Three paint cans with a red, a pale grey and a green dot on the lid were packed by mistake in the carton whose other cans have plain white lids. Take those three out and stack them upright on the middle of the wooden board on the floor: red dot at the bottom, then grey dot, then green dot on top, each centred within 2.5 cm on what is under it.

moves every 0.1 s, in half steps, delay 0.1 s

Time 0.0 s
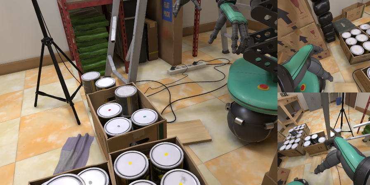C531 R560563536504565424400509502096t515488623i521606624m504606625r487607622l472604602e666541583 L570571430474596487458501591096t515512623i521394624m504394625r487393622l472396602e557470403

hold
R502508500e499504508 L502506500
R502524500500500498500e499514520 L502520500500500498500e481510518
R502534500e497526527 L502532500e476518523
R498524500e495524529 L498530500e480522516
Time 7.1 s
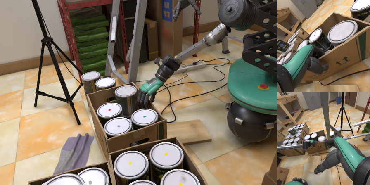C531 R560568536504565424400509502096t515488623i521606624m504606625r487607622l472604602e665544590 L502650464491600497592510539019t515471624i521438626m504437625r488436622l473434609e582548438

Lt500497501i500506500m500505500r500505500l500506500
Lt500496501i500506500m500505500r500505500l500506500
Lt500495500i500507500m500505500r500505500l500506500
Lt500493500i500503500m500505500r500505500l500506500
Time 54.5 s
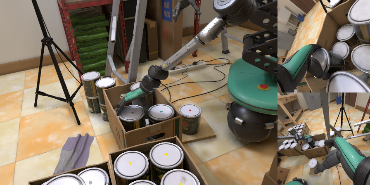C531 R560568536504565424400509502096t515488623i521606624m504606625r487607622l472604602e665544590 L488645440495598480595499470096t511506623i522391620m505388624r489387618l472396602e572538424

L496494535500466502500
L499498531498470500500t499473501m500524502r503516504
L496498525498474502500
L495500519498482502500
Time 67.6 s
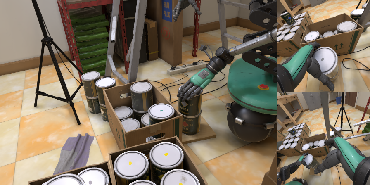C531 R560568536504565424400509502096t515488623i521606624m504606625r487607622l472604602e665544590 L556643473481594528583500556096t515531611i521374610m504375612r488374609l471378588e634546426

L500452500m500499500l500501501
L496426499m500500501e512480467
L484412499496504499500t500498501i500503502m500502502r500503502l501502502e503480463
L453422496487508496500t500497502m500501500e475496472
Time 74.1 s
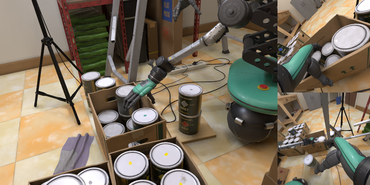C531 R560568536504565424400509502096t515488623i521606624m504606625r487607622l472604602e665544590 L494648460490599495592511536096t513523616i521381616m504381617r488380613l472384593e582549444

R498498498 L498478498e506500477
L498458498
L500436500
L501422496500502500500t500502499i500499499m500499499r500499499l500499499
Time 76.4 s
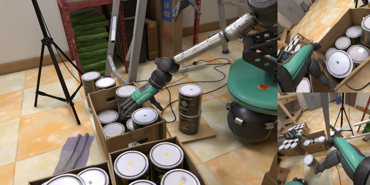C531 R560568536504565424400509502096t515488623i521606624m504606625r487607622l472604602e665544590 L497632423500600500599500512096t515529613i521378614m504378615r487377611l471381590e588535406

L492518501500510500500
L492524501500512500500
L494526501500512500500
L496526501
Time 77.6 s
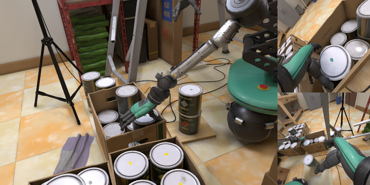C531 R560568536504565424400509502096t515488623i521606624m504606625r487607622l472604602e665544590 L495647423500600500600500503096t515529613i521378614m504378615r487377611l471381590e578539418

hold
hold
L491498508
L484498515
L479500520
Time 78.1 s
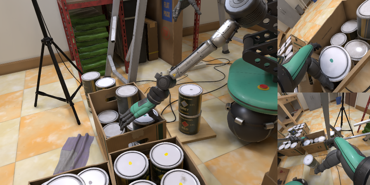C531 R560568536504565424400509502096t515488623i521606624m504606625r487607622l472604602e665544590 L495647424501600500600499503096t513529613i521378614m504378615r487377611l471381590e578539418

L476500525t504500500
L474502527
L474502527t508500500
L474506527t509500500
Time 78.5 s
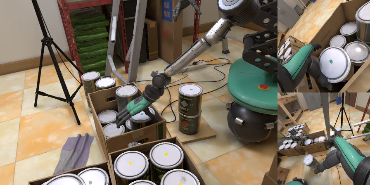C531 R560568536504565424400509502096t515488623i521606624m504606625r487607622l472604602e665544590 L491646427501600500600499503096t509528613i521378614m504378615r487377611l471381590e574538422

R498500498 L474508527t510501500
L471506532t514501501
R498500500 L469508534t517501501
L473512531t521501501
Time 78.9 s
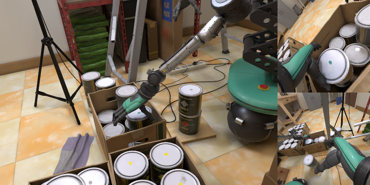C531 R560568536504565424400509502096t515488623i521606624m504606625r487607622l472604602e665544590 L488645430503600499600497502096t502527613i521378614m504378615r487377611l471381590e570537426

Lt525502501
L491520518t528501500
L494522513t529501500
L492522512t529502498
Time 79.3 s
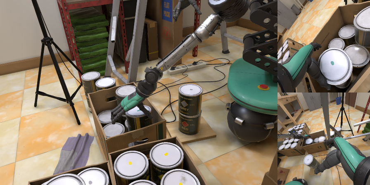C531 R561568536504565424400509502096t515488623i521606624m504606625r487607622l472604602e665544590 L487644431505600499600495500096t506526614i521378614m504378615r487377611l471381590e568536427

L490522512t528504497
Lt519503496
Lt510502497
R502496498 L495500495t506501497
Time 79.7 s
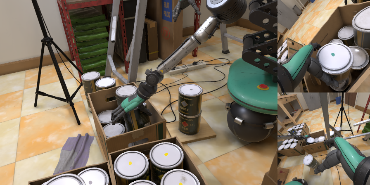C531 R560568537504565424400509502096t515488623i521606624m504606625r487607622l472604602e665545590 L486647433502600500600498502096t529529613i521378614m504378615r487377611l471381590e568538430

Lt503501498
Lt498499500
R500502500 L498500500t493500501
Lt489500502
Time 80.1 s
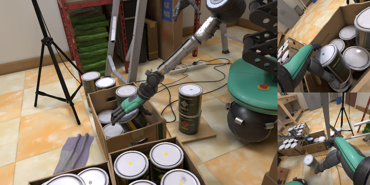C531 R560568536504565424400509502096t515488623i521606624m504606625r487607622l472604602e665544590 L486647432500600500600500503096t532531610i521378614m504378615r487377611l471381590e568538431

R502500502 L498500502t489500502
Lt491499501
Lt492497501
Lt491496501
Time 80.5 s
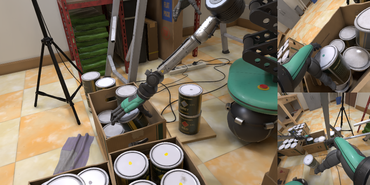C531 R560568536504565424400509502096t515488623i521606624m504606625r487607622l472604602e665544590 L485647432500600500600500503096t519531612i521378614m504378615r487377611l471381590e568538432

L501500504t492497501
L502502510500502500500t494498500
R500500500 L501506518500504500500t498500499
L502506520500506500500t500501499
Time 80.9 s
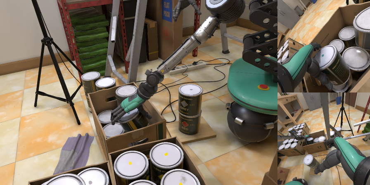C531 R560568536504565424400509502096t515488623i521606624m504606625r487607622l472604602e665544590 L486647433500600500600500503096t509528612i521378614m504378615r487377611l471381590e568538432

L503506518500506500500t502502499
L510504508498508500500t503503499
L513500506500514500500t504501500i500503501m500501500r500503502l500502502
L516498501500518500500t504492506i500508504m500504502r500507505l501505505
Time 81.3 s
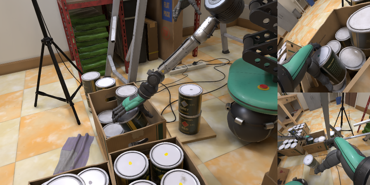C531 R560568536504565424400509502096t515488623i521606624m504606625r487607622l472604602e665544590 L487649437500600500600500497096t511531611i521378614m504378615r487377611l471381591e567539433

L517498503500518500500t502481510i500513505m500507502
L519500505500520500500t501469513i500519507m500510503e487478474
L522502500500520498500t500472510i500521508m501511503r500507502e475470476
L524500496499520496500t499478506i501524509m502514504r501508503l500502502e474468478
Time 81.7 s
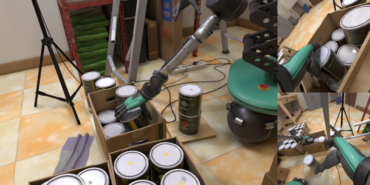C531 R560568536504565424400509502096t515488623i521606624m504606625r487607622l472604602e665544590 L489648437498600500599502483096t514515620i521379614m503379616r487382615l472386595e567536427

L527500493499518496500t498488503i501520508m502512504e476470482
R498500498 L528504497499520494500t498498500i501515506m502506502r501502501e479476487
L528504497499520492500t498507498i501510505m502503502e484480491
L522502498499518494500t500511496i500507504m502501501e486484492
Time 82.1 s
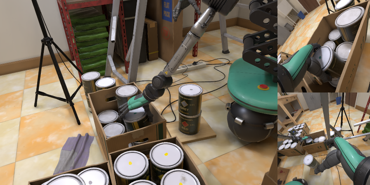C531 R560568536504565424400509502096t515488623i521606624m504606625r487607622l472604602e665544590 L493647435498600500595502470096t511512621i521383616m504385618r488387617l472388597e563531424

R500498500 L514498498499514496500t502511495i500504502m500497499r500498500
L506496501499510496500t504499500i499503503m499502503l500504503
L506496501499508496500t503498501i500502502m499503503l500506504
L502498502t502504498i500493496m499496498r500494496l500495495
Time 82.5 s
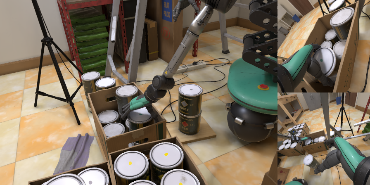C531 R560568536504565424400509502096t515488623i521606624m504606625r487607622l472604602e665545590 L495647434500600500592500462096t514521618i520387620m504385620r488385617l472390598e561528423

Lt499506497i501492494m500494496l500493494
Lt498505497i501492494l499492493
Lt500502498i500497498l499497498
Lt501501499i500501501
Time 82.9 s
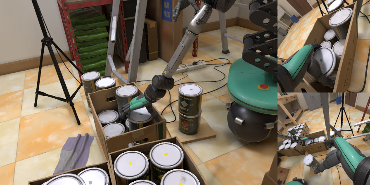C531 R560568536504565424400509502096t515488623i521606624m504606625r487607622l472604602e665544590 L495647434501600500592500461096t514526615i521378614m504380617r488380613l472384593e560528424

Ll500499500
L502500500504498499500
L509500496517494495500
L513498496525492491500
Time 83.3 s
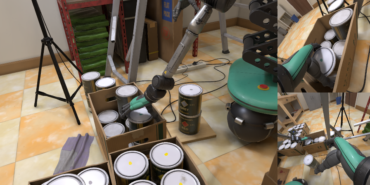C531 R560568536504565424400509502096t515488623i521606624m504606625r487607622l472604602e665544590 L495647435501600503592500462096t515526615i521380615m504380617r488380613l472384593e560528424

L510498498517496493500
hold
Lt503502499
L502500500t504503499
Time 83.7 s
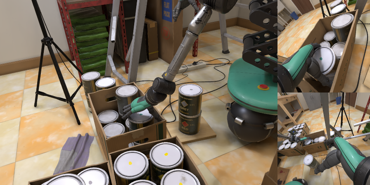C531 R560568536504565424400509502096t515488623i521606624m504606625r487607622l472604602e665544590 L497647434505599513593500464096t512524616i521380615m504380617r488380613l472384593e561530426

Lt504502500m500501501r500501501l500501501
Lt503498502m500505503r500505504l500505504
Lt503497502m500505503
Lt502496502m500505503r500506504l500505504
Lm500499500r500507504l500505504
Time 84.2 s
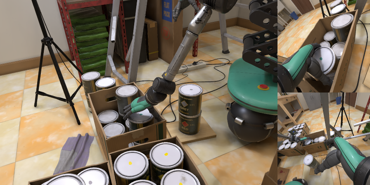C531 R560568536504565424400509502096t515488623i521606624m504606625r487607622l472604602e665544590 L497647435505599513593500464096t514522618i521380615m504384619r488384617l472389597e560529426

Lr500507503
Lt500498501m500499499r500504502l500505503
Lt500498501r500501500l500506504
Lt500498501
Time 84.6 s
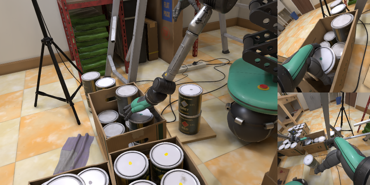C531 R560568536504565424400509502096t515488623i521606624m504606625r487607622l472604602e665544590 L497647435505599513593500464096t515519619i521380615m504383619r488388619l472395602e560529426

Lt500498501l500502501
Lt500496502l500498499
hold
Lt501497502r500501500l500497498
Lt501498501
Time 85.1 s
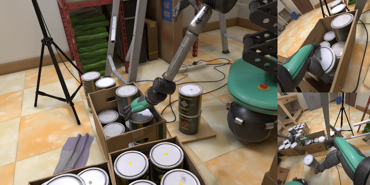C531 R560568536504565424400509502096t515488623i521606624m504606625r487607622l472604602e665544590 L497647434505599513593500464096t514515621i521379615m504382619r488388619l472395602e561529426

Lt500497501r500501500
Lt500497501r500499500
Lt500499501
hold
Li500502501m500501500l500494496
Lt500483503i499509504m500505502r500501500l500493495
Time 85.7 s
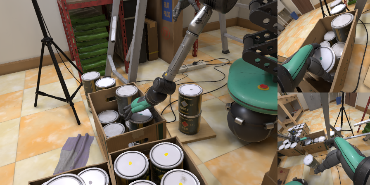C531 R560568536504565424400509502096t515488623i521606624m504606625r487607622l472604602e665544590 L497647434505599513593500464096t515514622i521379615m504382619r488386618l472396602e561529426

Lt501465503i499516506m500510502l500495496
Lt501457501i499521507m500513503r500503501
Lt501465500i499520507m500513503r500507502
Lm500514502
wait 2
Lt500467500
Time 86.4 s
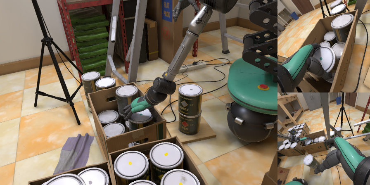C531 R560568536504565424400509502096t515488623i521606624m504606625r487607622l472604602e665544590 L497647434504599513593501464096t515503624i521384616m504385619r487389619l473393600e561529426

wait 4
L500498500
L500494500
L500488500
L500482500
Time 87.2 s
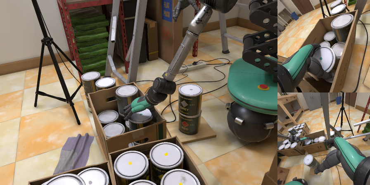C531 R560568536504565424400509502096t515488623i521606624m504606625r487607622l472604602e665544590 L497647434504599513593501464096t515503624i521384616m504385619r487389619l473393600e560529425

L498476500
L496470501
L496470501t499466500i500517505m501513502r502505502
L498468498
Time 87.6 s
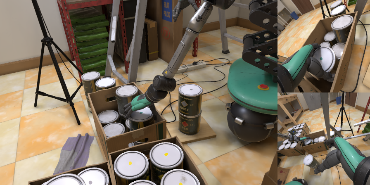C531 R560568536504565424400509502096t515488623i521606624m504606625r487607622l472604602e665544590 L497644435505599513593500464096t515504624i521384617m504385619r487389619l473393600e559524420

L498474498
Li500516505r501502501
hold
hold
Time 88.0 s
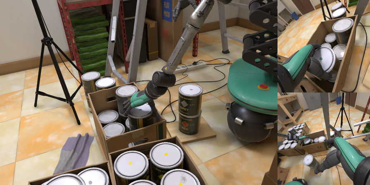C531 R560568536504565424400509502096t515488623i521606624m504606625r487607622l472604602e665544590 L497640434505599513593500464096t514504624i521385617m504385619r488389619l473392600e559521417

L498472500500500502500
L496446499
L493420497
L494404499
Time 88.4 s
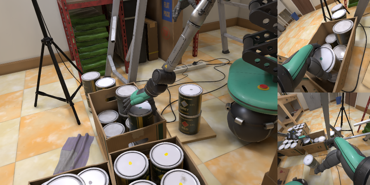C531 R560568536504565424400509502096t515488623i521606624m504606625r487607622l472604602e665544590 L497636434505599513593500464096t514504624i522385617m504385619r488388619l473392600e559517412

L494392501
L495388507502504502500
L509400529502506500500t501467500i499515505m499513502r501502500
L523416559500508500500
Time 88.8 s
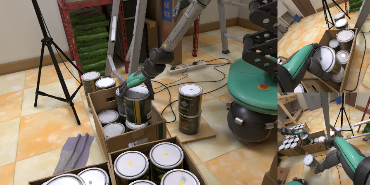C531 R560568536504565424400509502096t515488623i521606624m504606625r487607622l472604602e665544590 L495616434504599513593501463096t514504624i522385617m504385619r488388619l473392600e562501400

L533442583500510500500t502467500r501505501
L537462593500510500500r501508502
L542478596500510500500
L548484597502510502500
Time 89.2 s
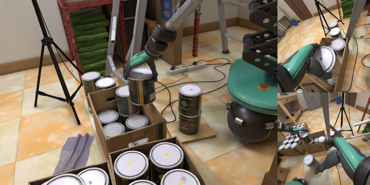C531 R560568536504565424400509502096t515488623i521606624m504606625r487607622l472604602e665544590 L501605449506599512591500458096t515504624i521385617m504385619r488389619l473392600e567498395

L562488586502510502500
L576492574500508502500
L589494555500508500500
L597494540500510500500
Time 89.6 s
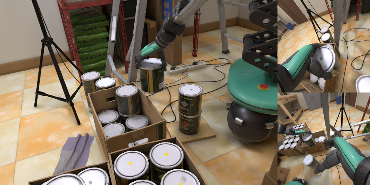C531 R560568536504565424400509502096t515488623i521606624m504606625r487607622l472604602e665544590 L514604468506599512588500452096t515504624i521385617m504385619r487390619l473392600e568502395

L604496522500510500500
L607498507500508502500
L609500497500506500500
L604502491500504500500
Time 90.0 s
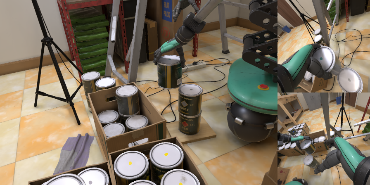C531 R560568536504565424400509502096t515488623i521606624m504606625r487607622l472604602e665544590 L535604473507599511585500447096t515504624i521385617m504385619r487390619l472392599e572502392

L586506493
L568508494
L544512496
L528518497
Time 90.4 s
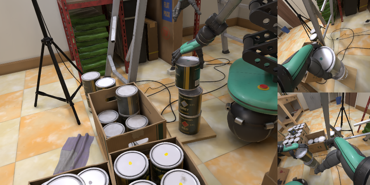C531 R560568536504565424400509502096t515488623i521606624m504606625r487607622l472604602e665544590 L554607472507599511584500445096t516504624i521385617m503385619r487390619l472391599e576502390

L510518498t499466500i500514505m501513502
L504516499
L500512500
L500508500
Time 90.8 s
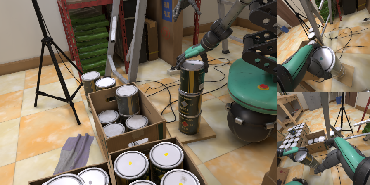C531 R560568536504565424400509502096t515488623i521606624m504606625r487607622l472604602e665544590 L557612471507599511584500445096t515504624i521384617m504385620r487390619l472391599e577506390

L500502500
L502500498500500500500
hold
Lt498467500r501507502
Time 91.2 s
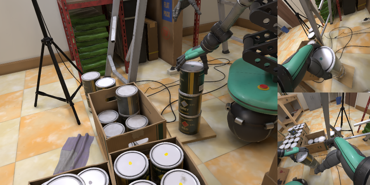C531 R560568536504565424400509502096t515488623i521606624m504606625r487607622l472604602e665544590 L557613471507599512584501445096t515504624i521384617m504385619r487390619l472391599e577507391

L500504500t498475501i500510504m500510502r501505502
L500502502t499492501i500503502m500503501r500502501l500499500
L498498502t501500500i500499500m500499500r500499500
L496498503t500501500i500499499m500499499r500499499l500499499
L496498503t500501500i500499498m500498498r500498498l500498498
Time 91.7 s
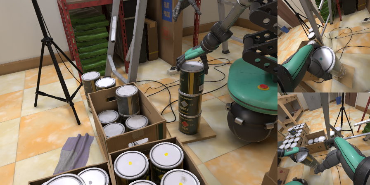C531 R560568536504565424400509502096t515488623i521606624m504606625r487607622l472604602e665544590 L557613472507599512584501445096t515507623i521383616m504384619r487389619l472391599e577507391

Lt500500501i500498498m500497498r500497498l500497498
L498498500t501503500i500493495m500494495r500493496l500495496
Lt501513495i500490494m500488492r500490494l500493494
Lt501521488i500491494m500489491r500488491l500494494
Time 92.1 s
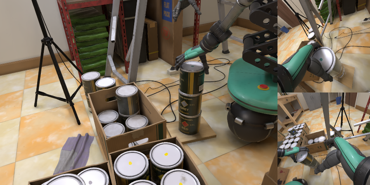C531 R560568536504565424400509502096t515488623i521606624m504606625r487607622l472604602e665544590 L557613472507599512584501445096t515513622i521378612m504380615r487384615l472386595e577507391

Lt501523483r500491493l499495495
Lt500511492r500494495l499496495
Lt499501498i500499499r500498499l499496496
Lm500501501r500501502
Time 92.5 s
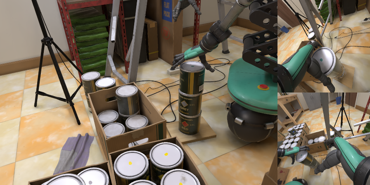C531 R560568536504565424400509502096t515488623i521606624m504606625r487607622l472604602e665544590 L557613472507599512584500445096t516535609i521371608m504370608r487373607l472382591e577507391

Lt500498502m500502503
Lt500499501m500504504
Lm500504504
L500494500i500502502
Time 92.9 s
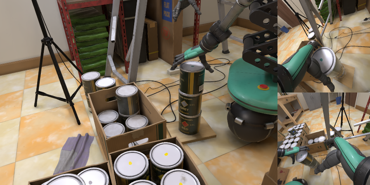C531 R560568536504565424400509502096t515488623i521606624m504606625r487607622l472604602e665544590 L557613472507599512584500445096t515532611i521371607m504373611r487374609l471379588e577507391

L500476500i500503503m500501501
L498456500i500504504
L496434501
L484424501
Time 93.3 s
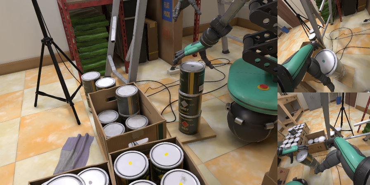C531 R560568536504565424400509502096t515488623i521606624m504606625r487607622l472604602e665544590 L556607472507599511584500445096t515532611i521374611m504375613r487374609l471379588e577504390

L454432504
L424446508
L406462511
L402474511
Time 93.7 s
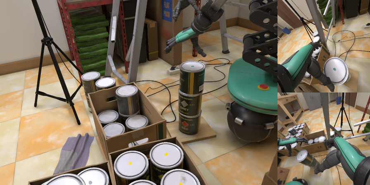C531 R560568536504565424400509502096t515488623i521606624m504606625r487607622l472604602e665544590 L545594473507599511584500445096t515532611i521375611m504375613r487374609l471379588e576494388

L410480510
L422484508
L440488507
L456490504e485502509
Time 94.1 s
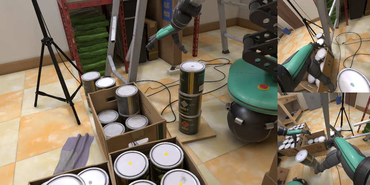C531 R560568536504565424400509502096t515488623i521606624m504606625r487607622l472604602e665544590 L527590475507599512584500445096t515532611i521375611m504375613r487374609l471379588e573496390

L478494502
hold
hold
hold
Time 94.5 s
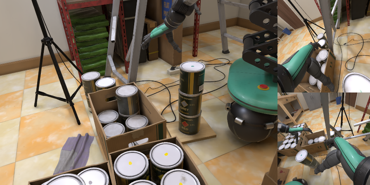C531 R560568536504565424400509502096t515488623i521606624m504606625r487607622l472604602e665545590 L523589476507599512584500445096t515532611i521375611m504375613r487374609l471379588e571497391

hold
hold
hold
hold
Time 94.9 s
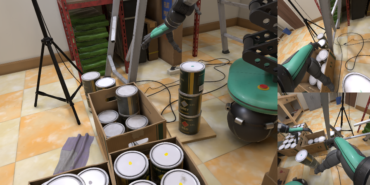C531 R560568536504565424400509502096t515488623i521606624m504606625r487607622l472604602e665545590 L523589476507599512584500445096t515532611i521375611m504375613r487374609l471379588e571497391

hold
hold
hold
hold
